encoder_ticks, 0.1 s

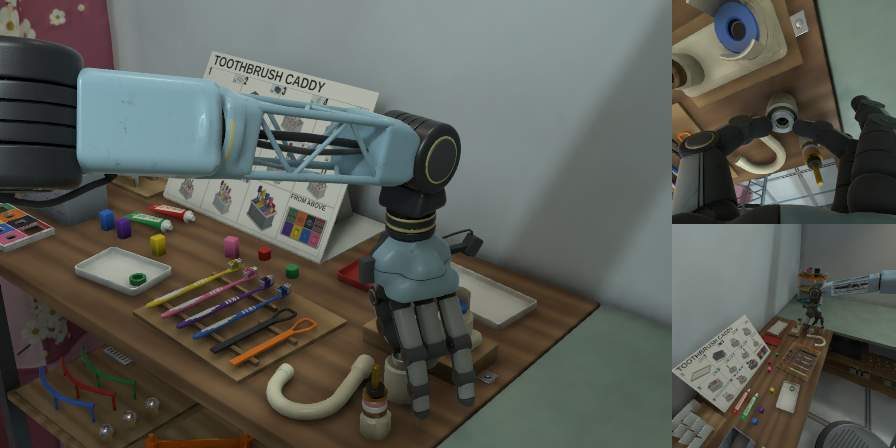R joints 57 76 69 84 106 -71 -68, 787 -265 61, 0 -1 -100, 0 -100 1, 24, tips 0 -26 158, 30 96 176, 0 21 159, -30 95 176. Torso joints 551. Camera 347 -1058 683, 36 83 -44, 92 -40 0
2696,2918,2835,3002,3256,1237,1272,24,0,-26,158,30,96,176,0,21,159,-30,95,176,551

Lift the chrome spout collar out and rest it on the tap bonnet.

2697,2918,2835,3003,3256,1238,1273,9,0,-23,157,30,96,176,0,17,158,-30,94,176,551
